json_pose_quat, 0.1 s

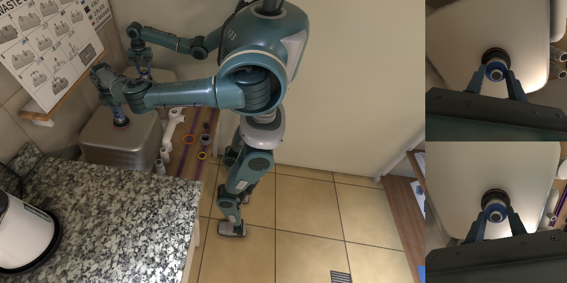R 578 -270 200, -1 1 -100, -97 -22 1, 40. L 580 50 199, -1 -1 -100, -86 50 0, 40. Base. Camera 73 738 927, 9 -64 -77, -99 -16 2
{"right": {"position": [0.578, -0.270, 0.200], "rotation": [0.001, -0.782, 0.623, 0.007], "gripper": 0.040}, "left": {"position": [0.580, 0.050, 0.199], "rotation": [0.006, 0.499, -0.867, 0.005], "gripper": 0.040}, "base": [0.000, 0.000, 0.000]}

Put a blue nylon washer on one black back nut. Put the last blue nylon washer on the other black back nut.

{"right": {"position": [0.578, -0.270, 0.195], "rotation": [0.001, -0.782, 0.623, 0.008], "gripper": 0.028}, "left": {"position": [0.580, 0.050, 0.196], "rotation": [0.006, 0.499, -0.867, 0.004], "gripper": 0.028}}
